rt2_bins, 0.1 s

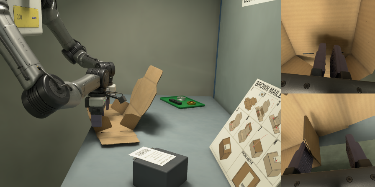R 332 38 885, 0 0 -100, 5 -100 0, 62. L 324 253 885, 0 0 -100, -100 -6 0, 12. Base. Camera 548 -1072 1253, -4 97 -22, 100 5 2

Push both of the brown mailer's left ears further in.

0 128 128 137 128 128 118 66 130 134 140 128 128 136 113 128 128 128
